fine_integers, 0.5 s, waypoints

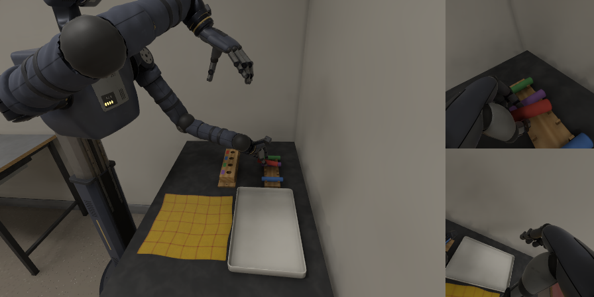R 507 53 524, 0 0 -100, 100 0 0, 96, tips 15 -12 123, 21 106 124, 4 106 125, -13 107 122, -28 104 102. L 578 331 68, 36 12 -93, 1 -99 -13, 8, tips 16 -31 124, 15 -63 125, 7 -44 65, -10 -41 58, -22 -40 52. Camera 714 -588 685, -31 81 -50, 95 32 -7
50656,5269,52410,-22207,-22203,12,9600,1492,-1201,12307,2112,10563,12425,394,10632,12533,-1256,10667,12163,-2816,10435,10224,57759,33112,6761,-29615,204,-5486,754,1550,-3080,12406,1522,-6300,12507,651,-4368,6457,-984,-4071,5792,-2158,-4044,5248

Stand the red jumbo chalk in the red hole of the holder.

50614,5357,52423,-22219,-22212,8,9600,1492,-1200,12307,2112,10562,12425,393,10631,12533,-1256,10666,12164,-2816,10434,10224,52853,35332,9203,-26084,8392,-1966,0,1628,-3790,12203,1631,-5585,12307,650,-4471,6379,-982,-4190,5673,-2166,-4167,5129
